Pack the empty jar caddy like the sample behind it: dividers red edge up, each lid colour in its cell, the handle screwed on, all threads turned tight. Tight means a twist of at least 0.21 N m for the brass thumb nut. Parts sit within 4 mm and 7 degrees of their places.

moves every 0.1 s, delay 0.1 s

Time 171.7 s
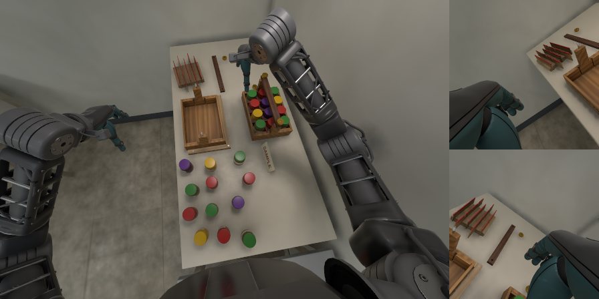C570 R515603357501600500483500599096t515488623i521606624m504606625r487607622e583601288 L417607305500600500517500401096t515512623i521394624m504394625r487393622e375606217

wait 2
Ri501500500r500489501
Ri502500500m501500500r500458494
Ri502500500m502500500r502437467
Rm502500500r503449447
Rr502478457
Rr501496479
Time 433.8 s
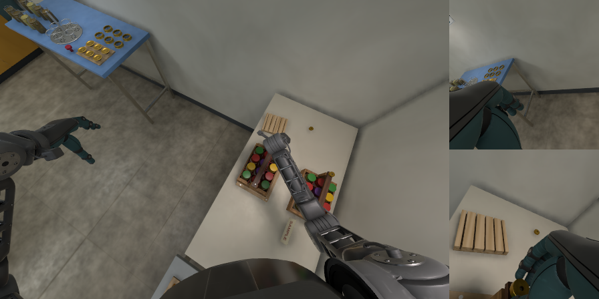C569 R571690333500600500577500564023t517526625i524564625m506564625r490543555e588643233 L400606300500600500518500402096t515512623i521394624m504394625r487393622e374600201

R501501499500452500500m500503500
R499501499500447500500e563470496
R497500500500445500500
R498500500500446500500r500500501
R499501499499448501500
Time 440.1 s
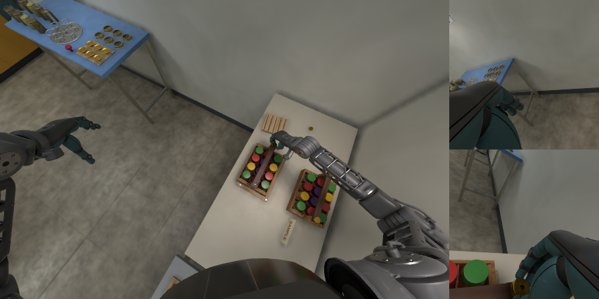C569 R571691332500600500465500594019t514529624i523564625m506562624r490543556e631615240 L400606300500600500518500402096t515512623i521394624m504394625r487393622e374600201

R501500500500555500500
R501500500499557500500
R501501500499557499500
R500501500499558499500
R499500500499549499500m500495498
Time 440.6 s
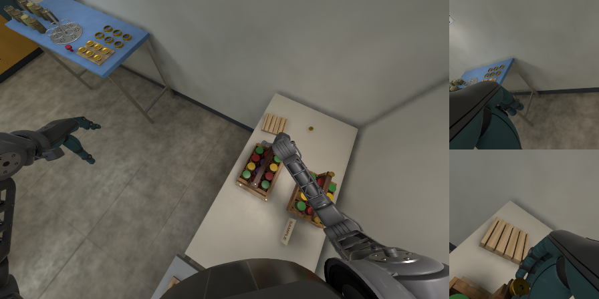C569 R571691333499600501559500581019t515529624i523564625m506562624r490543556e602638230 L400606300500600500518500402096t515512623i521394624m504394625r487393622e374600201

R499500500499527499500
R500500500
hold
R500500500499500500500
hold
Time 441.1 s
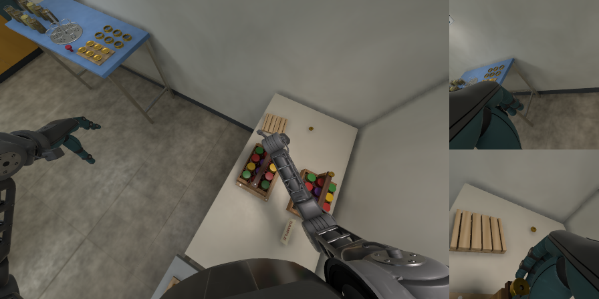C569 R571690333500600500583500556019t515529624i523564625m506562624r490543556e586643234 L400606300500600500518500402096t515512623i521394624m504394625r487393622e374600201

hold
R500500500500497500500t501511497i499494498m500496499
R500500500500493500500t500502500i500499500m500499500
R500500500500484500500t500498500i500502500m500502500e520496495
R500500501500475500500t500497500i500504500m500504500
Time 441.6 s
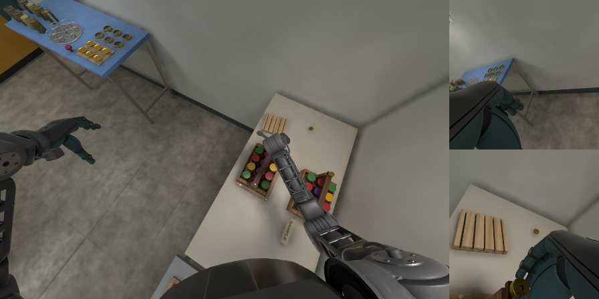C569 R571690333500600500575500566022t515527624i524565625m506563625r490543556e590642233 L400606300500600500518500402096t515512623i521394624m504394625r487393622e374600201

R500500501500463500500t500497500
R500500500501453500500e556477491
R500500500501448500500
R500499500500448501500m500501500r500499501
R499499501500449501500i500501500m500502500r500499505
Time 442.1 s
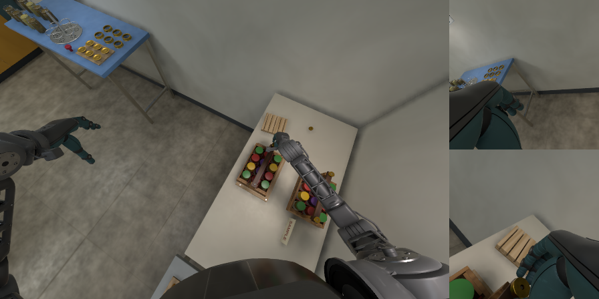C569 R571691333501600500503500600028t515524624i523568625m506566625r490543556e617629231 L400606300500600500518500402096t515512623i521394624m504394625r487393622e374600202

R499500500500450501500r500498506
R500500500500455501500m500502501r500498506
R502499501500462501500r500499505
R502500501500465501500e515467530
R501500501500466501500r500500502
